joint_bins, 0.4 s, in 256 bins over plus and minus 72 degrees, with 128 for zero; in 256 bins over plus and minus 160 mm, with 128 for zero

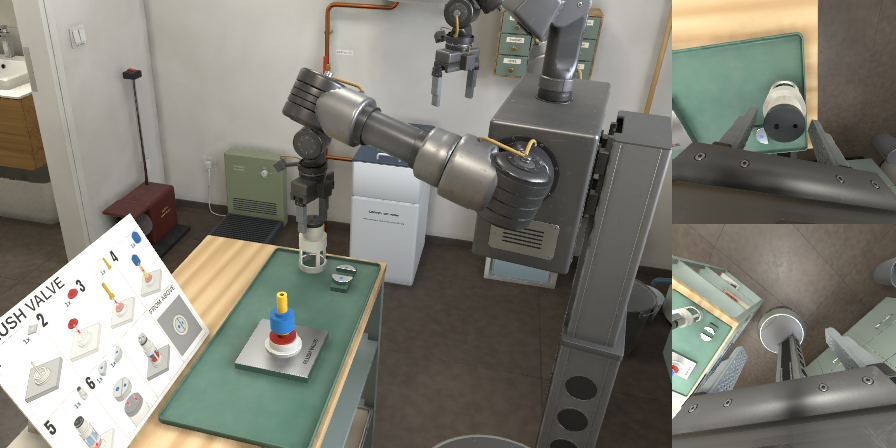R joints 157 50 -113 141 -77 49 -154, 314 -310 382, 0 0 -100, -48 -88 0, 110. L joints 105 -2 -117 82 -65 19 -17, 543 21 131, -1 0 -100, -19 -98 0, 72. Torso joints 789. Camera -42 1214 838, 35 -81 -47, -91 -41 2

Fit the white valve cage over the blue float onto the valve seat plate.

128 128 128 128 128 128 128 255 126 128 127 128 129 126 128 103 128
